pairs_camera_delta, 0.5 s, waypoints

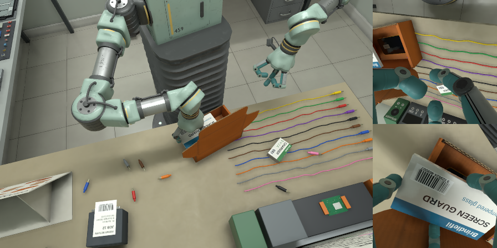R 22 35 925, 6 49 87, 87 -45 19, 94, tips 0 -56 147, 48 26 146, -47 26 146. L 301 -154 913, -21 60 77, 65 -50 57, 9, tips 0 0 147, 17 -10 108, -17 -9 109. Base. Camera 944, -7 -49 -87

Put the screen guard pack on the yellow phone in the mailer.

R: position x=+52 y=-24 z=+9 rotation rx=+0.1 ry=+0.2 rz=-0.1 grip=-15 thumb thumb_x=+0 thumb_y=+6 thumb_z=+0 index index_x=-13 index_y=-4 index_z=-1 middle middle_x=+14 middle_y=-4 middle_z=-1 | L: position x=+0 y=+0 z=+0 thumb thumb_x=+0 thumb_y=+0 thumb_z=+1 index index_x=-1 index_y=+0 index_z=+0 middle middle_x=+0 middle_y=+0 middle_z=+0 | base forward=+0 left=+0 turn_left=+0.0
